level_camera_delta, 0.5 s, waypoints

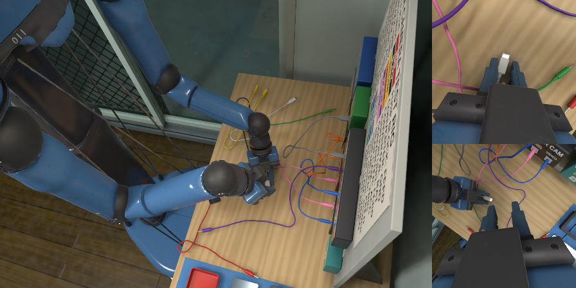R -13 912 355, 42 88 24, 49 0 -87, 28. L -12 1136 459, 6 88 -46, -99 0 -13, 23. Base. Camera 1156, -14 87 47, 99 16 0

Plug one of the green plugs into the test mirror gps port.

R476507498 L501476504500498500506 B500500500
